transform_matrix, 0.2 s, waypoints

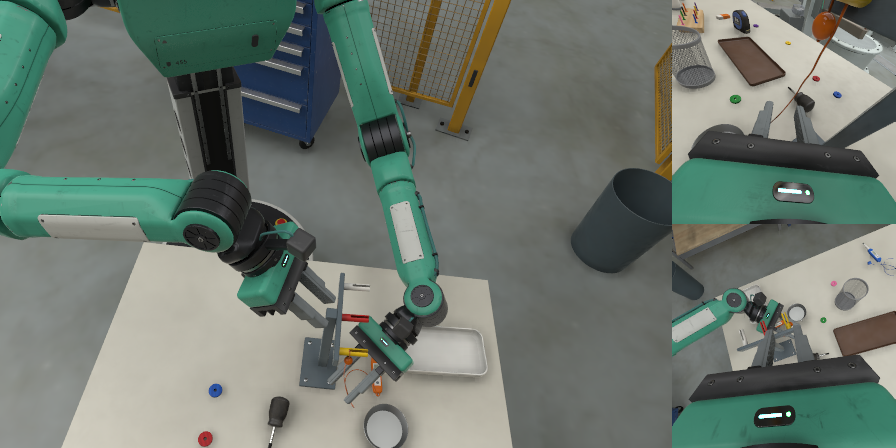R 719 -23 1177, 41 51 -75, 77 -64 -2, 28. L 769 13 941, 28 -88 -40, -95 -30 0, 32. Base. Camera 975 -173 1752, -53 31 -79, 41 91 9
right matrix: 0.490 0.767 0.415 0.719 0.570 -0.642 0.513 -0.023 0.659 -0.015 -0.752 1.177; gripper: 0.028
left matrix: 0.124 -0.953 0.278 0.769 -0.375 -0.304 -0.875 0.013 0.919 0.004 -0.395 0.941; gripper: 0.032
base: 0.000 0.000 0.000

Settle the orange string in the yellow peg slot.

right matrix: 0.489 0.766 0.416 0.720 0.569 -0.642 0.514 -0.023 0.661 -0.015 -0.750 1.177
left matrix: 0.124 -0.953 0.278 0.769 -0.375 -0.304 -0.876 0.013 0.919 0.004 -0.395 0.941; gripper: 0.000
base: 0.000 0.001 0.000
